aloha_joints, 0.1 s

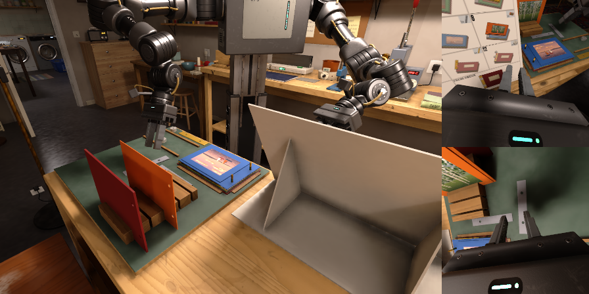R joints 88 61 -114 111 -61 -39 9, 507 -473 79, 41 -28 -87, -77 -62 -16, 35. L joints 56 5 -41 53 -60 -4 -162, 665 -68 135, 20 -86 -48, -98 -14 -15, 15. Torso joints 831. Base. Camera 1156 -391 413, -86 17 -48, 19 98 0
[0.973, 0.088, -0.711, 0.924, -1.040, -0.065, -2.826, 0.13, 1.532, 1.070, -1.992, 1.944, -1.062, -0.687, 0.162, 0.31, 0.831, 0.000, 0.000, 0.000]

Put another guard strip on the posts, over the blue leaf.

[0.973, 0.087, -0.711, 0.924, -1.041, -0.065, -2.825, 0.13, 1.527, 0.939, -2.023, 1.878, -1.271, -0.735, 0.407, 0.31, 0.831, 0.000, 0.000, 0.000]
